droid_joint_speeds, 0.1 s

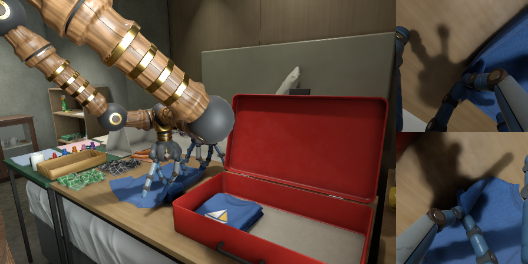R joints 21 49 -99 98 48 -89 -28, 515 75 76, 0 0 -100, -31 95 0, 0, tips 0 -8 180, 129 0 171, -1 11 180, -115 0 177. L joints -6 34 -1 61 0 -95 25, 783 164 62, 0 0 -100, -95 -32 0, 0, tips 0 13 176, 116 0 177, -1 -6 175, -116 0 177. Torso joints 498. Base. Camera 54 -756 502, 58 78 -23, 79 -61 -4

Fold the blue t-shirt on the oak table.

[-0.13, -0.01, 0.07, -0.02, 0.00, -0.04, 0.08, 1.00, 0.000, 0.000, 0.000, 0.000, 0.000, 0.000, 0.000, 0.000, 0.000, 0.000, 0.000, 0.000, 0.05, -0.04, 0.01, 0.12, 0.00, -0.07, -0.06, 1.00, 0.000, 0.000, 0.000, 0.000, 0.000, 0.000, 0.000, 0.000, 0.000, 0.000, 0.000, 0.000, 0.000, 0.000, 0.000, 0.00]
